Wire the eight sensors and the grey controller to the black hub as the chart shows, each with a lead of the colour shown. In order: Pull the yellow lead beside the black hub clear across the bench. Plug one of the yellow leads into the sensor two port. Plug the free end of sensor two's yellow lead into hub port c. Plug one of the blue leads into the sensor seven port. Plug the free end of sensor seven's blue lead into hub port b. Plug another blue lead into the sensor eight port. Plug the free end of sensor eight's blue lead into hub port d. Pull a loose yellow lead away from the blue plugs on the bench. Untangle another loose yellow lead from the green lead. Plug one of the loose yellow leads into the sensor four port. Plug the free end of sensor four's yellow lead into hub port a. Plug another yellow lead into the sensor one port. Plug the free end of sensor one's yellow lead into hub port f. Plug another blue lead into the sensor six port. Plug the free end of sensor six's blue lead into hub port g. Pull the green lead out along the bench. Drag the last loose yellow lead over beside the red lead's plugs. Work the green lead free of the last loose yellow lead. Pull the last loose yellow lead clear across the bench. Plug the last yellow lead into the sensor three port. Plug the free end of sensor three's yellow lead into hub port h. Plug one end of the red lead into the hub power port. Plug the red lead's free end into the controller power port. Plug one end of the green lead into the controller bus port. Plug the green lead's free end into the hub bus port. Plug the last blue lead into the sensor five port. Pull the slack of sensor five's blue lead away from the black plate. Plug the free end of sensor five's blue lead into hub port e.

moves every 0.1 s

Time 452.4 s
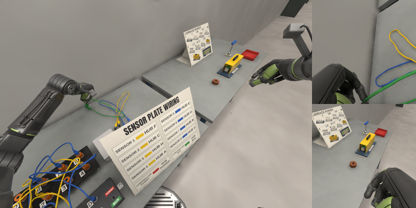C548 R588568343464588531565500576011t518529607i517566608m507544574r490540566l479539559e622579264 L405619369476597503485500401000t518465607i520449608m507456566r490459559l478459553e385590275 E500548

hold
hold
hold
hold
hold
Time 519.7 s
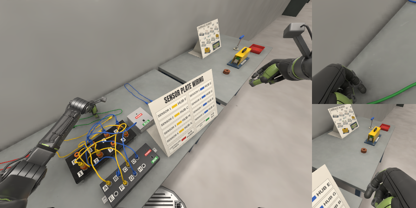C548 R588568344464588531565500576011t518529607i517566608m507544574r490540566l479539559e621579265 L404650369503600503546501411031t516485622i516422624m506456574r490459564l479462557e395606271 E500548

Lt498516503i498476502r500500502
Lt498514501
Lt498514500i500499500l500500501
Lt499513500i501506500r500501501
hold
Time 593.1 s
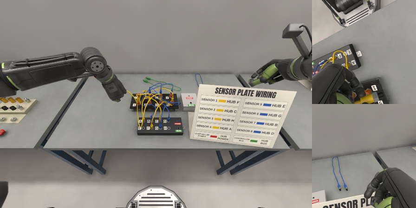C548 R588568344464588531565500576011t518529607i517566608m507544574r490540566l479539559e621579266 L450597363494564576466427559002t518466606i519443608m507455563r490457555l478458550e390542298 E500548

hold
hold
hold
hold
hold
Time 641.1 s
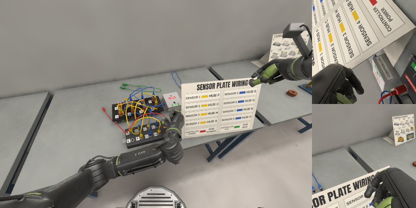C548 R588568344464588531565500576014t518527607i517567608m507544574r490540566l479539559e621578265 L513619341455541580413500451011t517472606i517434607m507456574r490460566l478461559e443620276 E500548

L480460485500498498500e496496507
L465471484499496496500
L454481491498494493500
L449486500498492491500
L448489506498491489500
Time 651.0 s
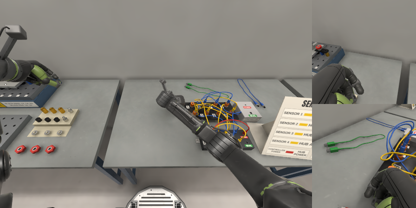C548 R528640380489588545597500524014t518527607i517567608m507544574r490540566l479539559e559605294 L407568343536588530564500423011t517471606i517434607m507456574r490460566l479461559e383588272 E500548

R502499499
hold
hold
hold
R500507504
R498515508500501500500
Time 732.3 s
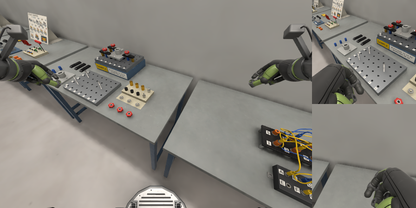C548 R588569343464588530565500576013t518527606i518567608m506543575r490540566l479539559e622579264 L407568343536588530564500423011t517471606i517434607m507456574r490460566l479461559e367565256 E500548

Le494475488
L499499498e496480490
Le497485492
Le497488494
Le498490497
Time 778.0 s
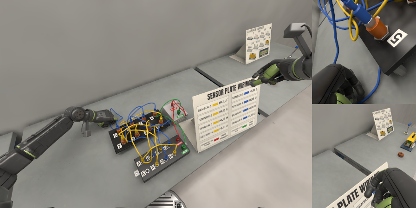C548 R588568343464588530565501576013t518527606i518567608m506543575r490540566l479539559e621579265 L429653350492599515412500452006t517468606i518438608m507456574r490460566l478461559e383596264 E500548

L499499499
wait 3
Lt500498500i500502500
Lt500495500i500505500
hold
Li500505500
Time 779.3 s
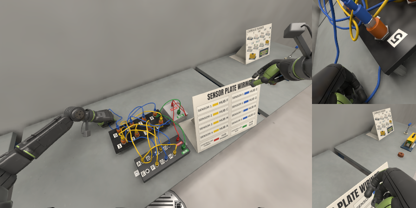C548 R588568343464588530565501576013t518527606i518567608m506543575r490540566l479539559e621579265 L429653349492599515412500452000t517466606i519449608m507457574r490460566l478461559e383595264 E500548

Lt500501500
L500500499t500497499i500502499m500500499r500500499
L500500499t501494498i501503498m500500497r500500497l501500498
Lt501493497i501504497
Lt501495498i501503498m500500497r500500497l501499497
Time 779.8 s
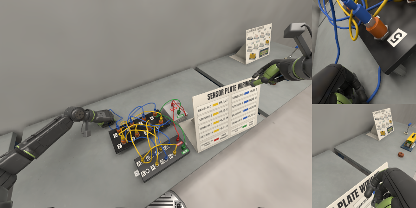C548 R588568343464588530565501576013t518527606i518567608m506543575r490540566l479539559e621579265 L429653349492599515412500452000t517465606i520451607m507456571r490460564l479461558e383595264 E500548

Lt500497499i500502499m500500497r500500497
Li500503499m500500497r500500497l500500498
L500499499500501500500t500496498m500500497r500500497l500500498
L499495500t501495498i501504498m500500497l500500498
L499491500t501494497i501505497m500500497r500499497l500499498
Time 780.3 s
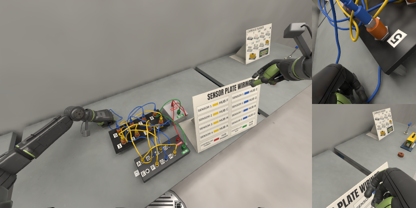C548 R588568343464588530565501576013t518527606i518567608m506543575r490540566l479539559e621579265 L429652349492599515412499453000t517464606i520451607m507456566r490460560l479460554e383595264 E500548

L500485500t501495498i501504498m500500497l500499498
L500482499t500496498i500503498m500499499
L500487499r499499500
Lm500500502r499499501l500500501
hold
Lr500500501
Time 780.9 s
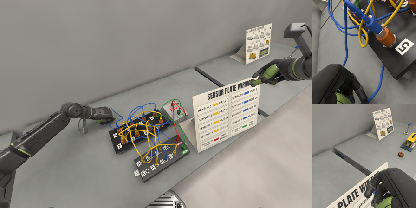C548 R588568343464588530565501576013t518527606i518567608m506543575r490540566l479539559e621579265 L429647349492599515412500453000t517464606i519451607m507456566r490458559l478459553e381593264 E500548

hold
L498499499500499500500
L493499500500497500500
L487499502501495500500
L480499503501493501500
L474499504501491501500
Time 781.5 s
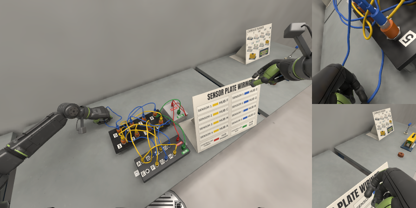C548 R588568343464588530565501576013t518527606i518567608m506543575r490540566l479539559e621579265 L423647350490598515415499447000t517464606i519450607m507456566r490458559l478459553e380592263 E500548

L472499504502490501500
L472499504502490501500
L472499504501491501500
L472499504501491501500
L472499503501490501500
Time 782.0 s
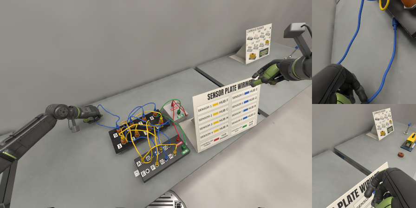C548 R588568343464588530565501576013t518527606i518567608m506543575r490540566l479539559e622579265 L408647353486598515426500432000t517464606i519451607m507456566r490458559l478459553e377589259 E500548

L472499503502491502500
L471499502502491502500
L472499501501491501500
L472499501501491501500
L472498501501492501500
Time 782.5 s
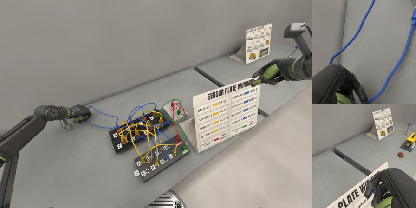C548 R588568343464588530565501576013t518527606i518567608m506543575r490540566l479539559e622579265 L392647355481597514439500421000t517464606i519451607m507456566r490458559l478459553e375587257 E500548

L472499500501492502500t501496499
L472499500501492502500
L471500500501492501500
L471500500501492501500
L472502499501492501500t501496498i501504498
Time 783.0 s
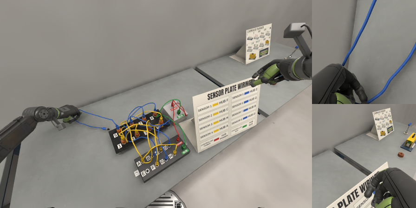C548 R588568343464588530565501576013t518527606i518567608m506543575r490540566l479539559e621579265 L376647355477597513452500412000t517464607i519450608m507456566r490458559l478459553e374585256 E500548

L475504499501493501500t501495497i501505497m500500499r500499499
L483509500500495501500m500499498r500499498l501500499
L490511500t501494497i501506496l500499498
L494507500t501493497m500499498r500499498
Li501507496
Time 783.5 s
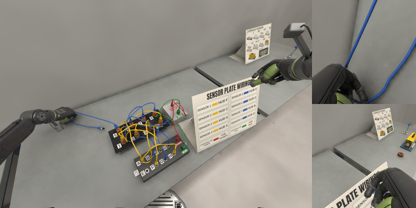C548 R588568343464588530565501576013t518527606i518567608m506543575r490540566l479539559e621579265 L369651356475596512457500410000t517464607i520450608m506455564r490457557l478458552e374587256 E500548

hold
Lt501493496m501500499
Lt501492496r500500499
hold
hold
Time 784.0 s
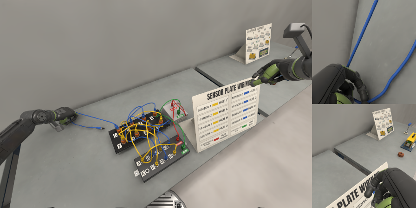C548 R588568343464588530565501576013t518527606i518567608m506543575r490540566l479539559e621579265 L369651355475596512457500410000t518464607i521451608m506455563r490457556l478458551e374587256 E500548

Li500507495
hold
hold
hold
L500501499i501506495
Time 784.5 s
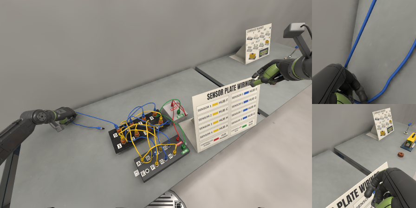C548 R588568343464588530565501576013t518527606i518567608m506543575r490540566l479539559e621579265 L369651355475596512457500410000t517464607i519451608m506455563r490457556l478458551e374587256 E500548

L505501498t501497498i500499498m500501503r500501502l501501502
L509502496t500504499i498489499m500500506r500501504l500501503
L511502496t499509501i496484500m500502508r500502509l501502507
L508501497t500510502i497484501m500501509
L504499498t500506501i498489501m500502506
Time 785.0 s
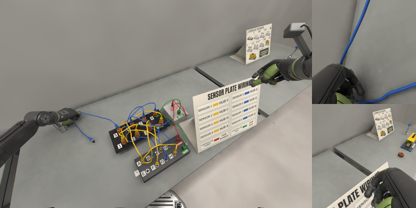C548 R588568343464588530565500576013t518527606i518567608m506543575r490540566l479539559e622579265 L374652354475596512458500409010t517471607i518435607m506457572r490459564l479460558e374587254 E500548

Lt500502499i499495500m500500505r500500502
Ll500501501
Lm500499501
Lt500498499i500501499m500500498
Lt501495499i501504499m500501497r500500498l500499498
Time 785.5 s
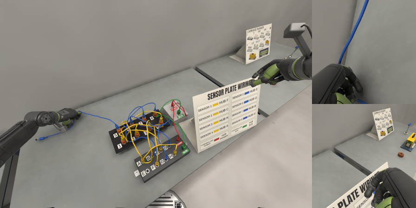C548 R588568343464588530565500576013t518527606i518567608m506543575r490540566l479539559e622579265 L374652354475596511458500409014t517473606i517431607m506456576r490459566l479461560e374587254 E500548

Lt501493498i501507498m500501497r500500497l501500497
Lm500500497r500500497l501499497
Lt500504501i500499501m500500499r500500499l501500500
Lt499506502m500499501r500500502l500500502
hold
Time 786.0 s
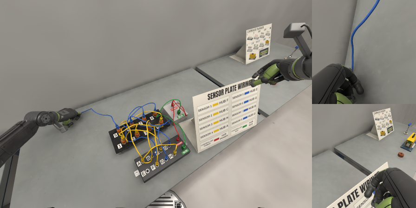C548 R588568343464588530565500576013t518527606i518567608m506543575r490540566l479539559e622579265 L374652354475596511458500409010t518471606i518434607m506457573r490460564l479461558e374587254 E500548

Lr500500502l500500502
hold
Lr500500501
hold
hold
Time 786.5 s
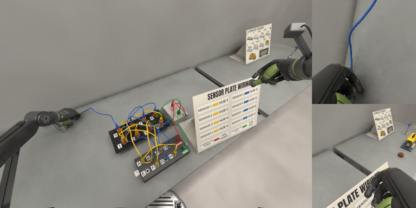C548 R588568343464588530565500576013t518527606i518567608m506543575r490540566l479539559e622579265 L374652354475596511458500409013t517473607i518433607m506456574r490460566l479461559e374587254 E500548

L501498499
L502493497
L503486495
L506480492
L508478490
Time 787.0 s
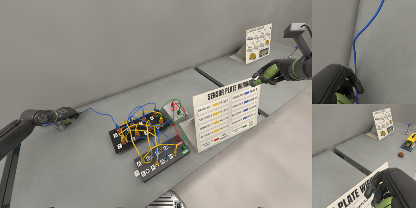C548 R588568343464588530565501576013t518527606i518567608m506543575r490540566l479539559e622579265 L376646351475596511458500409013t517473607i518433607m506456574r490460566l479461560e372583252 E500548

L509476489
L509476489
L509476489
L508476489
L508476489
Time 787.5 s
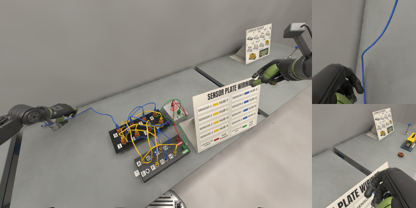C548 R588568343464588530565501576013t518527606i518567608m506543575r490540566l479539559e622579265 L381633346475596511458500409013t517473607i518433607m506456574r490460566l479461560e367573247 E500548

L508478490
L506483493
L504489495
hold
hold
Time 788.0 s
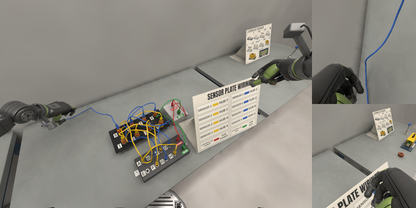C548 R588568343464588530565501576013t518527606i518567608m506543575r490540566l479539559e622579265 L383627343475596511458500409013t517473607i518433607m506456574r490460566l479461560e365566245 E500548

L500499499
hold
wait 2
L493499499500496499500t500501500
L486499500500492498500
L478500500500488496500
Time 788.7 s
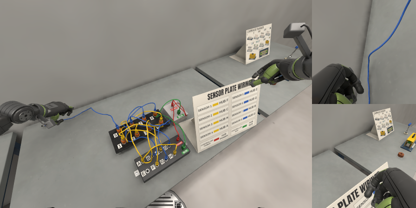C548 R588568343464588530565501576013t518527606i518567608m506543575r490540566l479539559e622579265 L379627343477597509466501406013t517473606i518433607m506456574r490460566l479461560e365565244 E500548

L472500500500485495500
L469500500500484494500
L469501501501483494500
L469501501501483495500
L470501500500484495500
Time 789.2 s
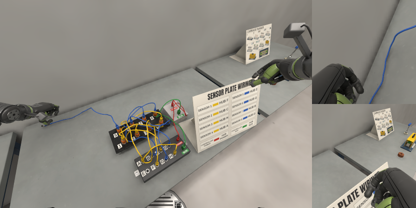C548 R588568343464588530565500576013t518527606i518567608m506543575r490540566l479539559e622579265 L362629344486599504497503400013t517473607i518433607m506456574r490460566l479461560e365564244 E500548

L470500500500484495500
L469500500500483495500
L468501500500483495500
L468502501500483495500
L465507503500484495500
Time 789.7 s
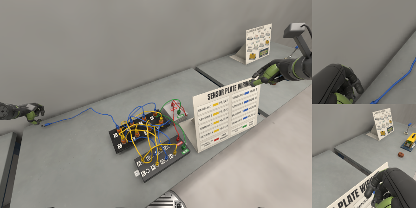C548 R588568343464588530565500576013t518527606i518567608m506543575r490540566l479539559e622579265 L345630345497600500528501404013t517473607i518433607m506456574r490460566l479461560e367570247 E500548

L463513504500486496500
L471517505500492498500
L482517505
L492510502
hold
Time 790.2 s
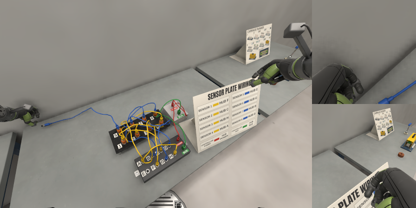C548 R588568343464588530565500576013t518527606i518567608m506543575r490540566l479539559e622579265 L334638347500600500538500407013t517473607i518433607m506456574r490460566l479461560e371579255 E500548

hold
hold
hold
hold
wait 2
L502498499
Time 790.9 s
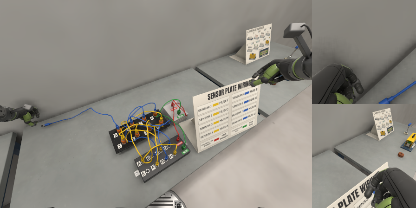C548 R588568343464588530565500576013t518527606i518567608m506543575r490540566l479539559e622579265 L334638347500600500538500407013t517473607i518433607m506456574r490460566l479461560e371579255 E500548

hold
hold
hold
L504514500
L508528501500500499500
L507528501
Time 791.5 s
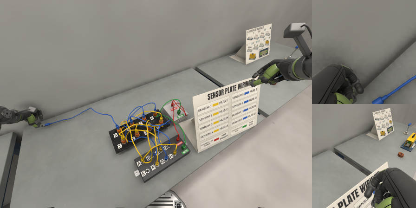C548 R588568343464588530565500576013t518527606i518567608m506543575r490540566l479539559e622579265 L335644348500600500538500407013t517473607i518433607m506456574r490460566l479461560e373582256 E500548

L503517500
L502508499
hold
hold
hold
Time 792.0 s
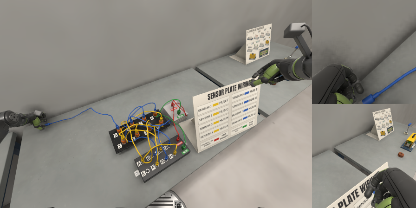C548 R588568343464588530565500576013t518527606i518567608m506543575r490540566l479539559e622579265 L336649348501600500538500407013t517473607i518433607m506456574r490460566l479461560e374585257 E500548

hold
L500501499500501501500
L501503499
L501504499
L501504499
L501504499
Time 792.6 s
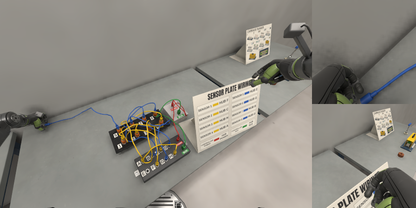C548 R588568343464588530565500576013t518527606i518567608m506543575r490540566l479539559e622579265 L336651348500600500537500407013t517473607i518433607m506456574r490460566l479461560e375586258 E500548

L501504499
L500504499
L500504499
L501504499
L501504499
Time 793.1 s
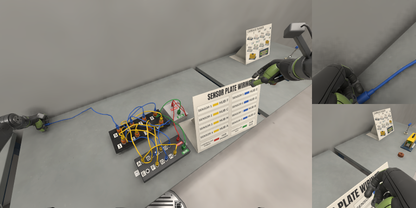C548 R588568343464588530565500576013t518527606i518567608m506543575r490540566l479539559e622579265 L336654348500600500537500407013t517473606i518434607m506456574r490460566l479461560e376587259 E500548

L501498499i499499501
hold
hold
hold
hold
hold
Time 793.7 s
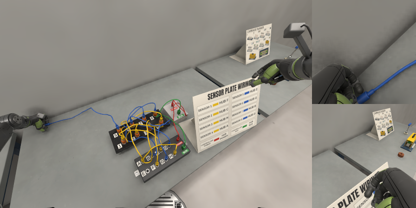C548 R588568343464588530565500576013t518527606i518567608m506543575r490540566l479539559e622579265 L336654348500600500537500407014t517473606i517433608m506456574r490460566l479461560e376587259 E500548

Lt500495500i500505500
hold
Li501505500
Li501505500
L501499499t500499500i500505500
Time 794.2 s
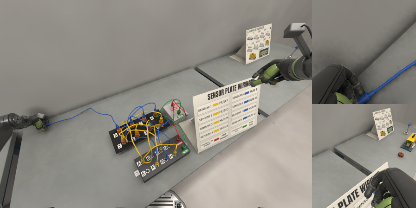C548 R588568343464588530565500576013t518527606i518567608m506543575r490540566l479539559e622579265 L336654348500600500537500407005t517468607i518440608m506456574r490460566l479461560e376587259 E500548

Lt500498500i500505500
Lt500497500i500505500
Lt500500499i500501499
Lt501498498i501502498m500500499r500500498l500500499
L500500499t501495497i501505497m500500497r500500497l500500497
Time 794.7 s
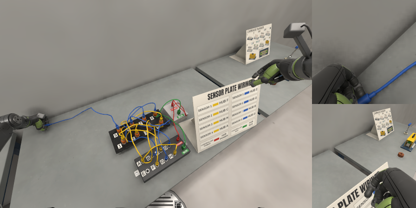C548 R588568343464588530565500576013t518527606i518567608m506543575r490540566l479539559e622579265 L336654348500600500537500407003t517467606i519442607m506456573r490460565l479461559e376587258 E500548

hold
L501500499t501495498i501506498m500500497r500500497l501500497
Lm500500497r500500497
Lm500500497r500500497l501499498
Lt500495498m500500497r500500497l500500498
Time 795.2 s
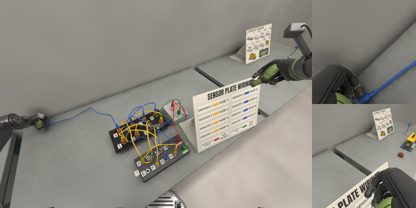C548 R588568343464588530565500576013t518527606i518567608m506543575r490540566l479539559e622579265 L336654348500600500537500407002t518466606i519442607m506456568r490460560l479460555e376587259 E500548

hold
Lm500500497r500499497l500500498
hold
Lm500500497l500499498
Lm500499498r499499499
hold
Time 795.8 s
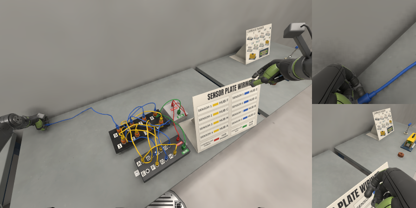C548 R588568343464588530565500576013t518527606i518567608m506543575r490540566l479539559e622579265 L336654348500600500537500407002t518466606i519442607m506456564r490459557l479460552e376587259 E500548

L501496498500499500500t501492496i501508496r499499499l500499500
L503488496500498500500t501490495i501510495r500499499
L506483491500494500500t501489495i502511495
L511487482500488500500l500499499
L516493476501484500500m500500499
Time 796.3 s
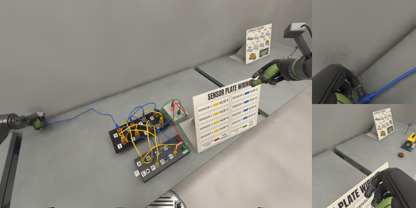C548 R588568343464588530565500576013t518527606i518567608m506543575r490540566l479539559e622579265 L339649343500600500546500411002t517466606i519443608m506455563r490457556l478458551e372583251 E500548

L518496475501482500500
L518497476500481500500
L517498476500482499500
L517499476500482499500
L517499475500482500500
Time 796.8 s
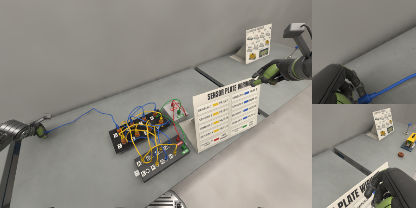C548 R588568343464588530565501576013t518527606i518567608m506543575r490540566l479539559e622579265 L348649330500600500573501432002t517466606i520443608m506455562r490457556l478458551e368575240 E500548

L516498475500481500500
L516499475500481499500
L517499475500482499500
L517499475500482500500
L516499475499482500500
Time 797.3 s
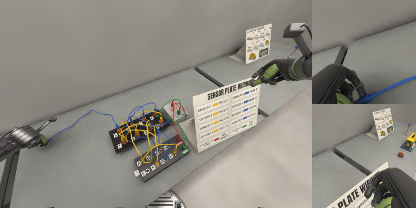C548 R588568343464588530565500576013t518527606i518567608m506543575r490540566l479539559e622579265 L357648317499600501592501460002t517466606i520443608m506455562r490457556l478458551e367573235 E500548

L517499474499482499500
L517499475500482499500
L517500475500482500500
L517500475499482500500
L516499475499482500500t503490495i501511493
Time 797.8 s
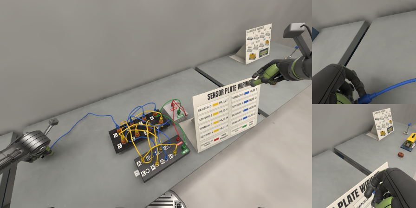C548 R588568343464588530565500576013t518527606i518567608m506543575r490540566l479539559e622579265 L366649304499600501600501494002t517466606i520443608m506455562r490457556l478458551e368577232 E500548

L516500475500482499500
L517500475500482499500
L517501475499482500500e506513495
L517504475499482500500
L514508480500486500500
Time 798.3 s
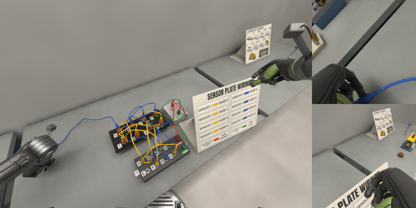C548 R588568343464588530565500576013t518527606i518567608m506543575r490540566l479539559e622579265 L375650290500600501596500528002t518466606i519443608m506455562r490457556l478458551e371584228 E500548

L507512489500492500500
L502511496
hold
hold
hold
hold
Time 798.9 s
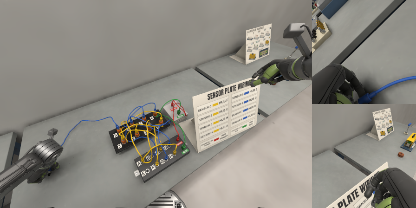C548 R588568343464588530565500576013t518527606i518567608m506543575r490540566l479539559e621579265 L377654287500600500594500534002t518466606i519443608m506455562r490457556l478458551e373588227 E500548

hold
hold
L499500500
hold
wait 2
L507498499
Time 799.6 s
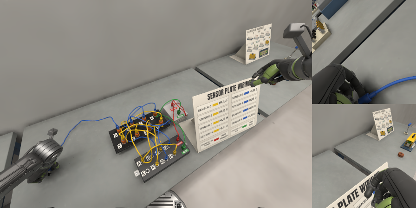C548 R588568343464588530565500576013t518527606i518567608m506543575r490540566l479539559e622579265 L377654287500600500594500534002t518466606i519443608m506455562r490457556l478458551e374588227 E500548

L516497499
L528498500
L536500501500499500500e510519512
L531501501e503508517
L520501500500499500500e496497518
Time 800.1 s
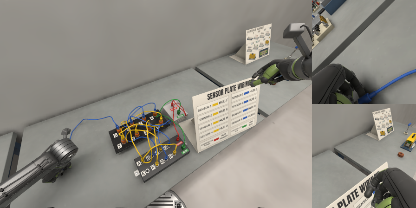C548 R588568343464588530565500576013t518527606i518567608m506543575r490540566l479539559e621579265 L391654288499600500594500535002t518466606i519443608m506455562r490457556l478458551e377594232 E500548

L509501499e496495511
L502500499e498497504
hold
hold
L500499499499499499500t501492497i501508496
